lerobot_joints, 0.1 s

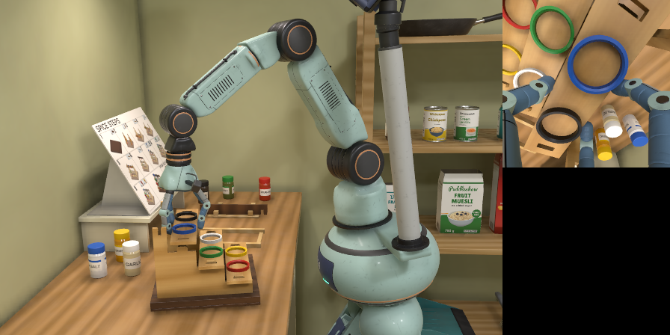R joints -17 16 102 -4 51 23, 455 134 1016, 5 0 -100, 100 -6 4, 71, tips 0 -49 147, 35 21 146, -36 21 146. Torso joints 270. Base. Camera 428 1373 1445, -12 -97 -23, -99 13 -3
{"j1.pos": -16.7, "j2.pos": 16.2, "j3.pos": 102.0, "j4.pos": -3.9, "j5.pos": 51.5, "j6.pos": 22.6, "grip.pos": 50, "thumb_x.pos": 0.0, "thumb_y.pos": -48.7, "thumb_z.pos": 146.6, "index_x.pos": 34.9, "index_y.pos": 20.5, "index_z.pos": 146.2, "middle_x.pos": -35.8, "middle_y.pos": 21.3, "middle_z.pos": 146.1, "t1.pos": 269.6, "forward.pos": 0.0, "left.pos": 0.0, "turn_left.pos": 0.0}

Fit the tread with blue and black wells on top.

{"j1.pos": -16.4, "j2.pos": 16.8, "j3.pos": 101.6, "j4.pos": -3.8, "j5.pos": 51.2, "j6.pos": 22.3, "grip.pos": 40, "thumb_x.pos": 0.0, "thumb_y.pos": -40.3, "thumb_z.pos": 145.8, "index_x.pos": 33.6, "index_y.pos": 14.6, "index_z.pos": 145.3, "middle_x.pos": -35.0, "middle_y.pos": 16.2, "middle_z.pos": 145.4, "t1.pos": 269.6, "forward.pos": -0.2, "left.pos": 0.1, "turn_left.pos": 0.0}
